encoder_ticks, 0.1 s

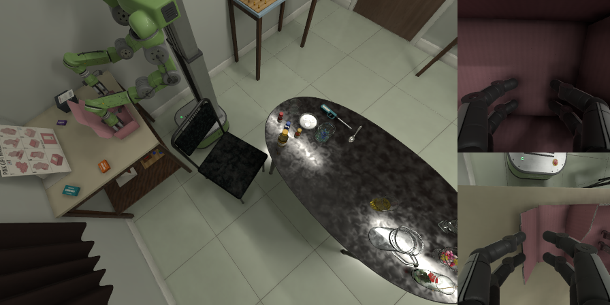R joints 11 -18 85 42 73 -144 -40, 487 -214 83, 0 26 -96, -2 96 26, 23, tips 19 -18 145, 18 21 147, -18 21 146, -18 -21 147. L joints -17 -2 69 32 42 -122 -30, 532 58 17, 1 0 -100, -1 100 0, 45, tips 18 31 146, 18 -31 146, -18 -32 147, -18 31 146. Torso joints 648. Base. Camera 209 1085 1092, -12 -34 -93, -79 60 -13
2177,1843,3012,2524,2881,406,1596,23,19,-18,145,18,21,147,-18,21,146,-18,-21,147,1855,2028,2832,2412,2529,659,1702,45,18,31,146,18,-31,146,-18,-32,147,-18,31,146,648,0,0,2048

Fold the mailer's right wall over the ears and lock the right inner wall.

2222,1864,3009,2484,2940,401,1573,26,19,-17,144,18,28,147,-18,27,146,-18,-27,147,1853,2033,2814,2409,2520,674,1697,52,18,30,146,18,-37,148,-18,-34,148,-18,29,148,647,0,0,2048
